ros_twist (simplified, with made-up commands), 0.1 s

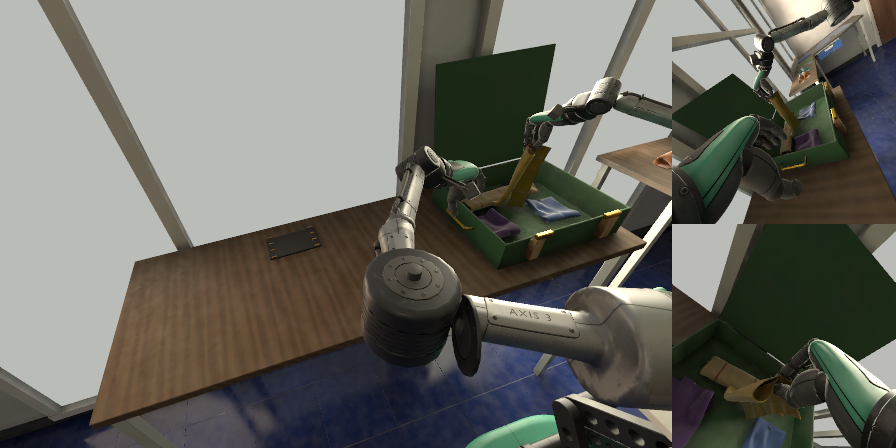R 651 -158 238, 13 1 -99, 99 5 13, 0, tips 15 37 125, 20 51 126, 6 51 126, -12 47 121, -27 49 110. L 484 164 249, 11 -32 -94, -33 88 -33, 65, tips 15 -7 124, 21 -87 125, 4 -87 126, -13 -87 122, -28 -89 109. Base. Camera -24 589 700, 76 -16 -63, -27 -96 -8

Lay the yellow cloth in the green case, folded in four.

right_twist: {linear: {x: -0.035, y: -0.005, z: -0.041}, angular: {x: 0.00, y: 0.00, z: 0.00}}
right_gripper: {position: 0.000}
right_thumb: {thumb_x: 0.000, thumb_y: 0.000, thumb_z: 0.000}
right_index: {index_x: 0.000, index_y: 0.000, index_z: 0.000}
right_middle: {middle_x: 0.000, middle_y: 0.000, middle_z: 0.000}
right_ring: {ring_x: 0.000, ring_y: 0.000, ring_z: 0.000}
right_little: {little_x: 0.000, little_y: 0.000, little_z: 0.000}
left_twist: {linear: {x: 0.000, y: 0.000, z: 0.000}, angular: {x: 0.00, y: 0.00, z: 0.00}}
left_gripper: {position: 0.065}
left_thumb: {thumb_x: 0.000, thumb_y: 0.000, thumb_z: 0.000}
left_index: {index_x: 0.000, index_y: 0.000, index_z: 0.000}
left_middle: {middle_x: 0.000, middle_y: 0.000, middle_z: 0.000}
left_ring: {ring_x: 0.000, ring_y: 0.000, ring_z: 0.000}
left_little: {little_x: 0.000, little_y: 0.000, little_z: 0.000}
cmd_vel: {linear: {x: 0.000, y: 0.000}, angular: {z: 0.00}}
